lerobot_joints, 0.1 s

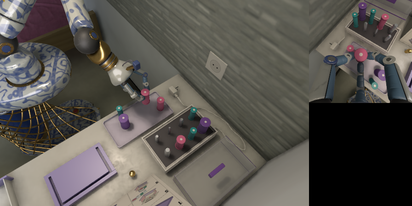R joints -39 52 -83 123 103 44 47, 549 -221 147, 58 -31 -75, -74 -58 -33, 26, tips 0 -22 146, 19 13 146, -15 9 144. Torso joints 448. Base. Camera 543 -632 749, 6 52 -85, 99 -13 0
{"j1.pos": -38.9, "j2.pos": 52.3, "j3.pos": -83.2, "j4.pos": 122.6, "j5.pos": 103.4, "j6.pos": 43.8, "j7.pos": 47.0, "grip.pos": 18, "thumb_x.pos": 0.0, "thumb_y.pos": -21.7, "thumb_z.pos": 145.7, "index_x.pos": 19.0, "index_y.pos": 12.9, "index_z.pos": 145.6, "middle_x.pos": -15.3, "middle_y.pos": 8.8, "middle_z.pos": 143.8, "t1.pos": 448.2, "forward.pos": 0.0, "left.pos": 0.0, "turn_left.pos": 0.0}

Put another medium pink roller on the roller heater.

{"j1.pos": -31.1, "j2.pos": 52.4, "j3.pos": -82.5, "j4.pos": 116.1, "j5.pos": 99.2, "j6.pos": 45.6, "j7.pos": 50.3, "grip.pos": 8, "thumb_x.pos": 0.0, "thumb_y.pos": -17.7, "thumb_z.pos": 143.7, "index_x.pos": 15.8, "index_y.pos": 6.9, "index_z.pos": 144.4, "middle_x.pos": -14.6, "middle_y.pos": 8.7, "middle_z.pos": 143.4, "t1.pos": 448.9, "forward.pos": 0.0, "left.pos": -0.2, "turn_left.pos": 0.0}
